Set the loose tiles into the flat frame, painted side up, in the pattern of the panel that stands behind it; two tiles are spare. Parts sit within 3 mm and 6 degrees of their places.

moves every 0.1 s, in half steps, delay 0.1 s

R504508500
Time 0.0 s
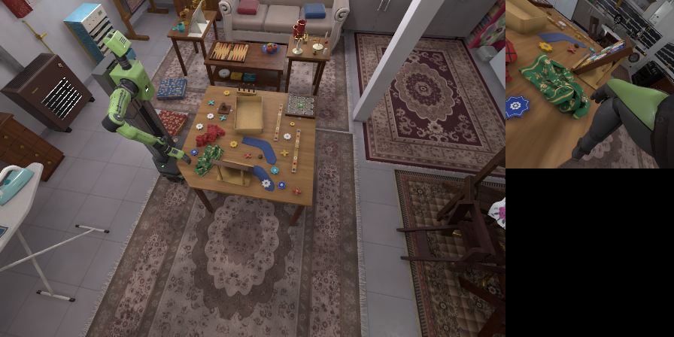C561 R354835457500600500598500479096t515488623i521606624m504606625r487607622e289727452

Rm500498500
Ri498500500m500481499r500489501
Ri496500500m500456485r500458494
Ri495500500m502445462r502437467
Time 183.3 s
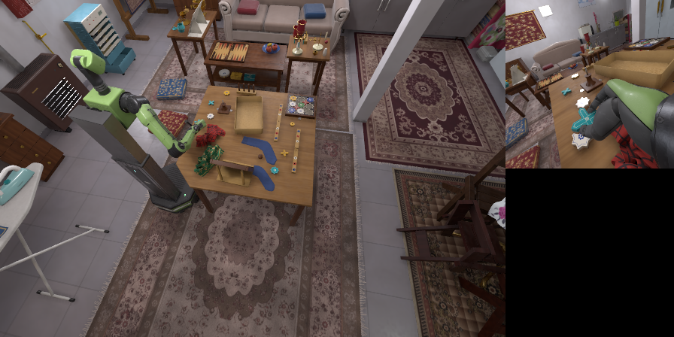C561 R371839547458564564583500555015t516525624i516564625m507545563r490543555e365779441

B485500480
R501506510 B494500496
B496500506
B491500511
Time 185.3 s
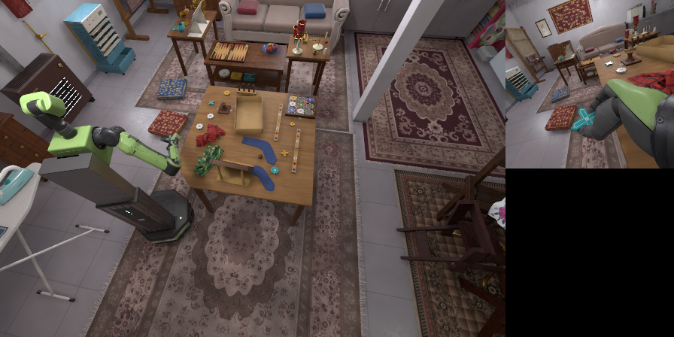C561 R315839505432565534545500589015t516525624i516564625m507545563r490543555e364780406

B426495573
R498504502 B425494575
B424494575
B425494574
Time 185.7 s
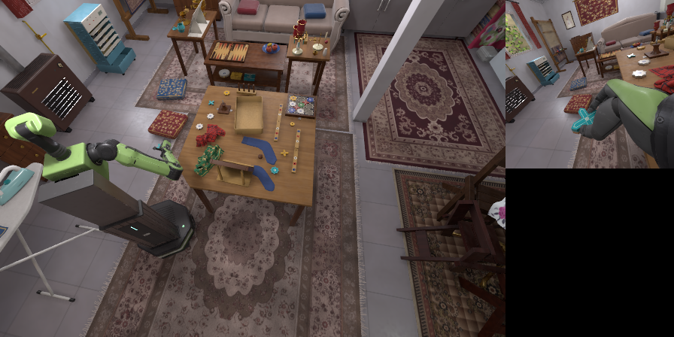C561 R298839484426565518523500597015t516525624i516564625m507545563r490543555e369780398

R500504504500498500500 B425494574
B426494574
B427495572
R498506502500500500500 B428495570
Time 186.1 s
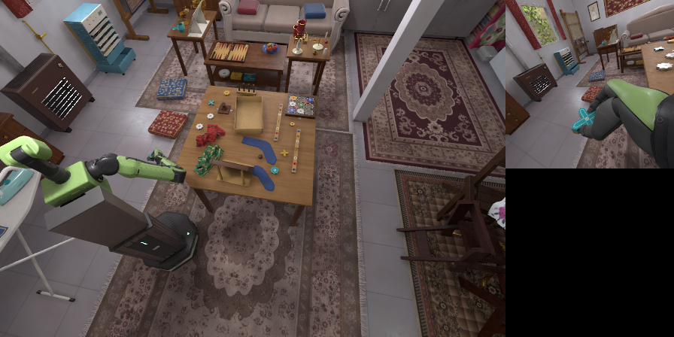C561 R288839460424565500500500600015t516525624i516564625m507545563r490543555e376779392

B430495570
B432495569
B435495566
B437495563
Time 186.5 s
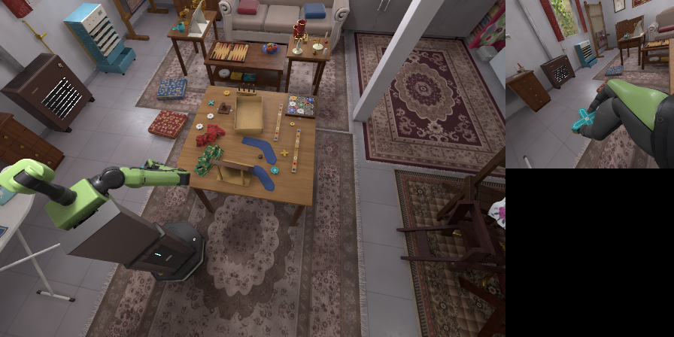C561 R283839436425565484479500598015t516525624i516564625m507545563r490543555e383780388

B440496558
B444496554
B448497551
B451497547
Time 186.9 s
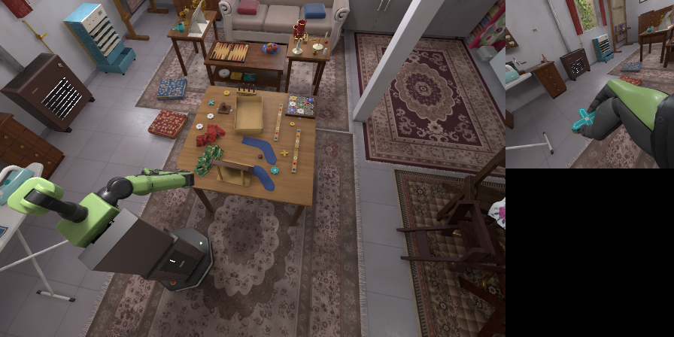C561 R283839415429564471462500593015t516525624i516564625m507545563r490543555e389780386

B455497542
B460498537
R496504502 B465498531
B470498526
